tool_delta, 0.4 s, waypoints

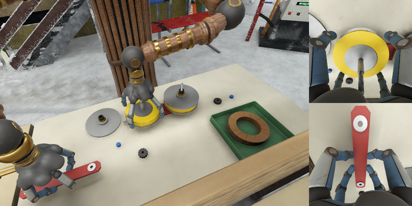R -365 562 179, 0 100 0, 42 0 91, 52, tips 0 -37 177, 34 3 176, 3 34 176, -34 -3 176. L -92 564 493, 0 100 0, 41 -1 91, 184, tips 0 102 179, 102 0 179, 0 -102 179, -102 1 179. Base. Camera 627, -4 73 69, 100 6 0

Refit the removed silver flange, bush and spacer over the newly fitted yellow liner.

R500500499500500500485t502518491i479480489m481479488r520519490 L501499432500500500480t500488500i490500500m500511500r511499500 B500500500
